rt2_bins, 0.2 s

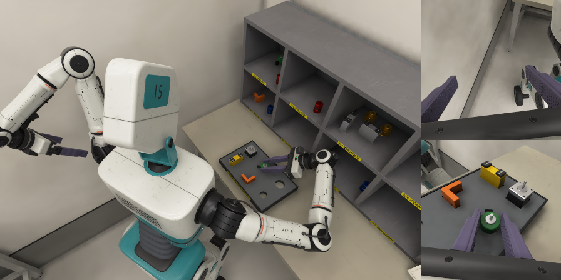R 433 -214 865, -17 81 -56, 98 21 0, 37. L -2 401 1101, 53 2 -85, 4 -100 0, 128. Camera -202 -383 1847, 51 36 -78, 53 -85 -5

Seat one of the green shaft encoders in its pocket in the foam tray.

0 128 128 127 129 128 128 136 128 128 128 128 128 128 0
